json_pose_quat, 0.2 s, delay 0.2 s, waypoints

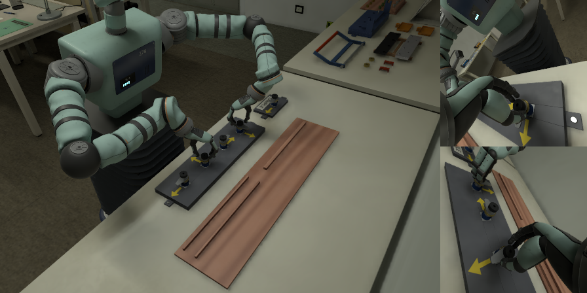R 434 -50 54, -1 -1 -100, 86 51 -1, 30, tips 12 18 104, 20 60 105, 5 61 105. L 436 161 55, 0 1 -100, 68 73 1, 28, tips 13 -20 104, 20 -60 105, 5 -61 105. Base. Camera 991 -681 795, -47 60 -65, 81 58 -5
{"right": {"position": [0.434, -0.050, 0.054], "rotation": [0.002, -0.497, -0.868, 0.007], "gripper": 0.030, "thumb": [0.012, 0.018, 0.104], "index": [0.020, 0.060, 0.105], "middle": [0.005, 0.061, 0.105]}, "left": {"position": [0.436, 0.161, 0.055], "rotation": [0.001, -0.368, -0.930, -0.005], "gripper": 0.028, "thumb": [0.013, -0.020, 0.104], "index": [0.020, -0.060, 0.105], "middle": [0.005, -0.061, 0.105]}, "base": [0.000, 0.000, 0.000]}

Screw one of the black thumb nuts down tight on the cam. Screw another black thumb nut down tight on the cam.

{"right": {"position": [0.435, -0.051, 0.056], "rotation": [0.001, -0.074, -0.997, 0.004], "thumb": [0.013, 0.018, 0.104]}, "left": {"rotation": [-0.001, 0.067, -0.998, -0.003], "gripper": 0.030, "thumb": [0.013, -0.018, 0.104], "middle": [0.005, -0.060, 0.105]}, "base": [0.001, -0.001, 0.000]}
